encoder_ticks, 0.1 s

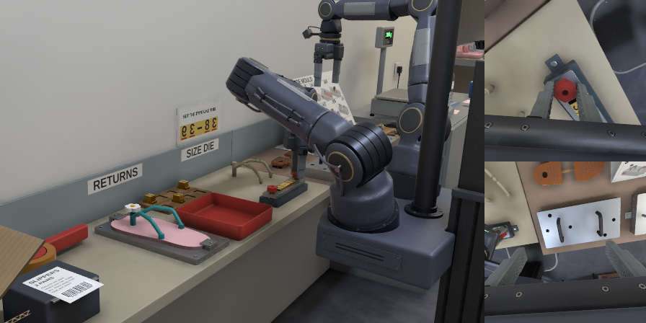R joints 18 13 13 79 -23 87 -5, 443 -365 1101, 0 0 -100, 0 -100 0, 110. L joints -13 73 51 86 -68 75 -38, 399 -136 854, 0 0 -100, -83 55 0, 31. Torso joints 490. Camera -426 1312 1351, 56 -78 -27, -81 -59 4
2258,2192,2196,2945,1788,3037,1992,110,1896,2878,2631,3023,1279,2899,1620,31,490

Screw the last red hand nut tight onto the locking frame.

2258,2192,2196,2946,1788,3035,1992,110,1913,2903,2667,3016,1251,2932,1301,0,491
